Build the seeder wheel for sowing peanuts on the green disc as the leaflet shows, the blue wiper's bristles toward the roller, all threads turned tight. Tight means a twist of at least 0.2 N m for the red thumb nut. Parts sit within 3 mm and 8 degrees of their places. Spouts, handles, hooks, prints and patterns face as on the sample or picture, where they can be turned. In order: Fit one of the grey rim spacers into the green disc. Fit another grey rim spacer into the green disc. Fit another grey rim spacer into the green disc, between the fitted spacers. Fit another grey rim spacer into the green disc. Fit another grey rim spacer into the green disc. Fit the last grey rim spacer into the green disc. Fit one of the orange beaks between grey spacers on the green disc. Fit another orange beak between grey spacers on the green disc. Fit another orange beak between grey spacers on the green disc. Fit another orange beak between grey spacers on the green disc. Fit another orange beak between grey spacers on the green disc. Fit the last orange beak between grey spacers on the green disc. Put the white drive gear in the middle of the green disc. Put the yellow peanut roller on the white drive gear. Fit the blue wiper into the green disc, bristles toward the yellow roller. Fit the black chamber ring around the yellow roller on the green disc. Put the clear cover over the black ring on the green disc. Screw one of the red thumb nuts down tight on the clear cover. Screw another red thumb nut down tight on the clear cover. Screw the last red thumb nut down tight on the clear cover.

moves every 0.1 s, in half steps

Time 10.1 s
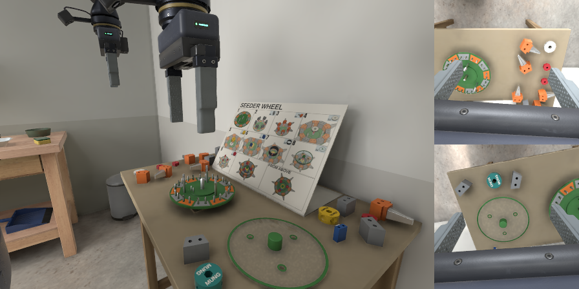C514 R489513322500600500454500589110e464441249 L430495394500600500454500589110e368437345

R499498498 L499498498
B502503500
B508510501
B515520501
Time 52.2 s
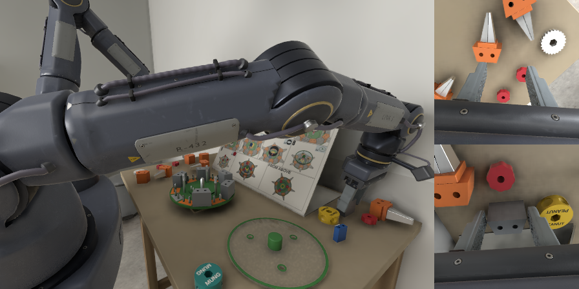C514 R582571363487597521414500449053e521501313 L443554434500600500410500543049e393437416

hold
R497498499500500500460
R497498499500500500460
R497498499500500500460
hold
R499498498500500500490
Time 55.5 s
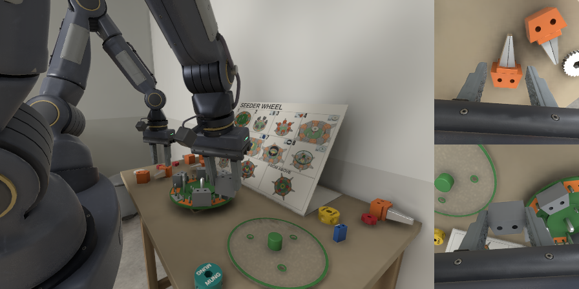C514 R501550351513597520415501552045e473439286 L448563425500600500410500543049e406439417

R390500564501546502500
R391502573501546502500
R395506573501544502500
R416514560503534501500
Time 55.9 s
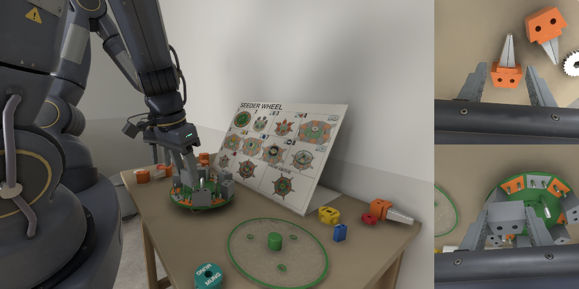C514 R479550366519597515436501577045e469437303 L448563425500600500410500543049e406439417

R439522545502526499500
R467528523500514500500e497510558
R487526511501506502500
R496518501
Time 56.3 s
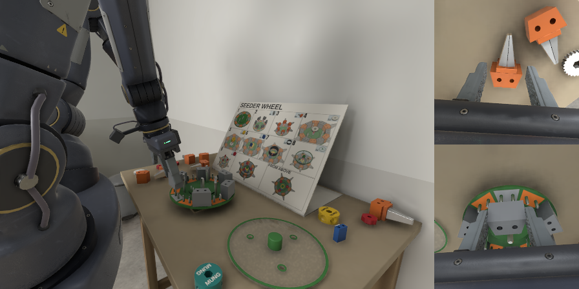C514 R471556373520597512446501584045e468439317 L448563425500600500410500543049e406439417

R497508499
hold
hold
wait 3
R501500497
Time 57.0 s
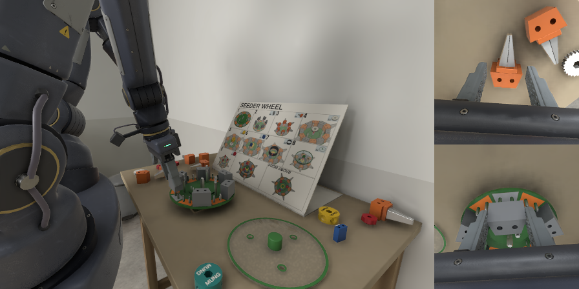C514 R470557373520597513446500584045e468439318 L448563425500600500410500543049e406439417

hold
hold
hold
R499502498
R499506498
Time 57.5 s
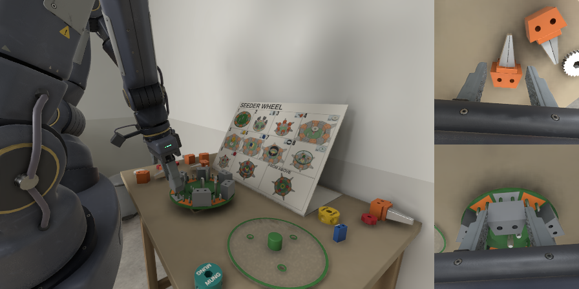C514 R471558373520597513446500584045e468439318 L448563425500600500410500543049e406439417

R499510498 L499502498
R497512499 L499506498
R497512499 L497518499
R499512498 L497528499
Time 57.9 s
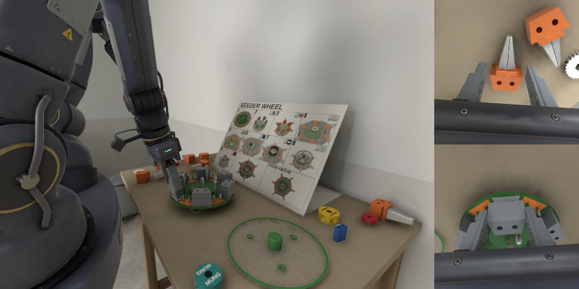C514 R471560373520597513446500584045e468440320 L448566425500600500410500543049e408440418

R499516498 L497534499
R499518498 L499532498
R499514498 L499522498
R499508498 L499510498
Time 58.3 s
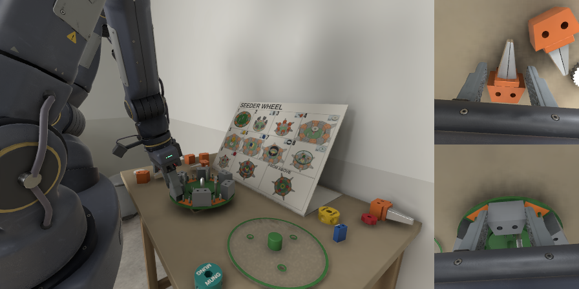C514 R471564373520597513446500584045e468441324 L448572425500600500410500543049e415442420

hold
hold
L499498498500500500460
L499498498500500500460
L499500498500500500460
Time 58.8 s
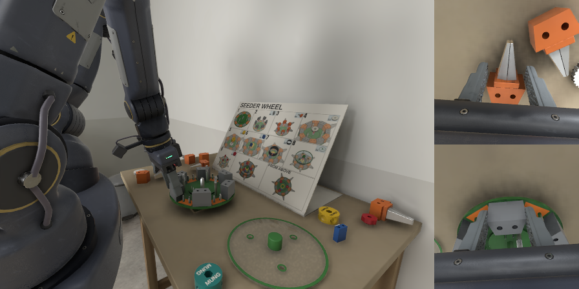C514 R471564373520597513446500584045e468441324 L448572425500600500410500543039e415443420

L499500498500500500460
L499498498502500499468
hold
L497498499500500500500
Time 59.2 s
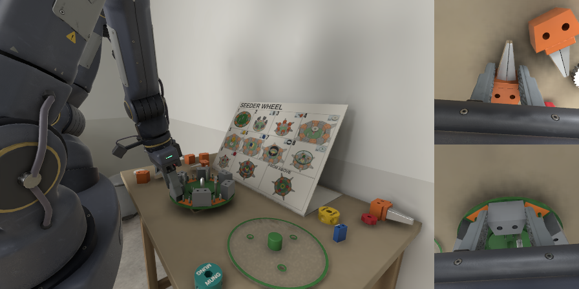C514 R471564373520597513446500584045e467441324 L448572425500600500410500543029e416443419

hold
hold
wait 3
R499500498500502500510
R499500498500502500508
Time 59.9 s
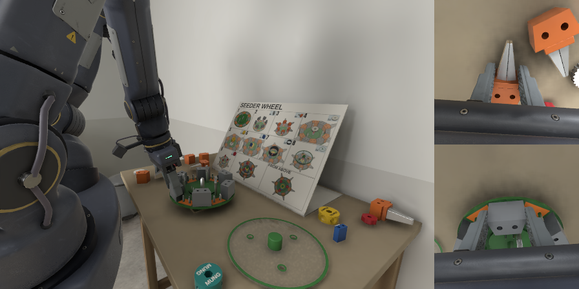C514 R471564373520597513447500585047e467441324 L448572425500600500410500543029e416443420

L499498498
hold
R497498499
R497494499
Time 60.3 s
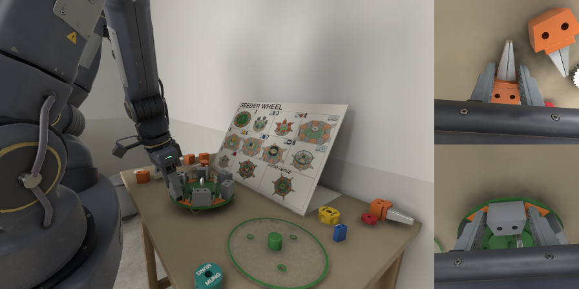C514 R471564373520597513447500585053e467441324 L448572425500600500410500543029e416443420

R499484498
R499470498
R503458497500498500500 L499492498
R509454495500496500500 L501484496
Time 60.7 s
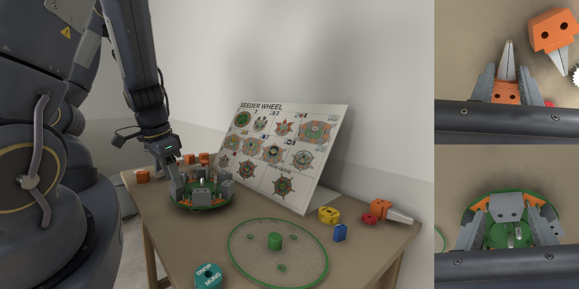C514 R471557373520597513446500584053e468439318 L448572425500600500410500543029e415442420

R528460489500490500500 L506464486
R555470482500480500500 L513440469
R584484475500472500500 L525420441500502500500
R608494470500464500500 L538416414
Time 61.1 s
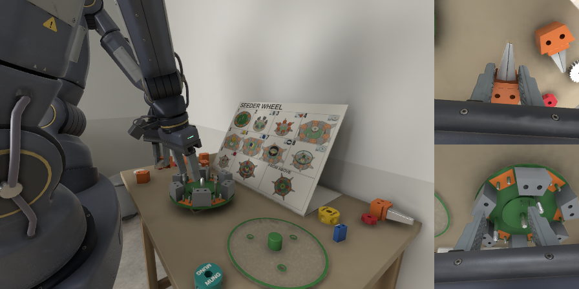C514 R485552369517597516433500575053e472439307 L452558416500600500410500543029e406438415

R621500465498458501500 L548418394500502500500
R625500464496456501500 L553424382500502500500
R626500466492456502500 L553440378
R626500468490454503500 L553466378500502500500
